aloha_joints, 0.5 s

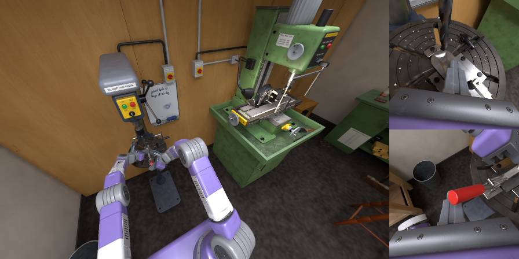R joints -14 57 -18 91 74 38 53, 569 9 1032, 27 67 -69, 92 -38 -1, 0. L joints -5 83 -18 39 67 38 83, 744 6 1010, 53 -62 -58, -76 -64 -1, 0. Torso joints 370. Camera 41 -39 1815, 64 -33 -69, -46 -89 0
[-0.083, 1.447, -0.311, 0.681, 1.177, 0.670, 1.455, 0.00, -0.244, 0.990, -0.323, 1.587, 1.290, 0.665, 0.924, 0.00, 0.370]

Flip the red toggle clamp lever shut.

[-0.083, 1.473, -0.329, 0.654, 1.160, 0.677, 1.486, 0.00, -0.319, 0.984, -0.399, 1.470, 1.157, 0.739, 1.146, 0.01, 0.370]
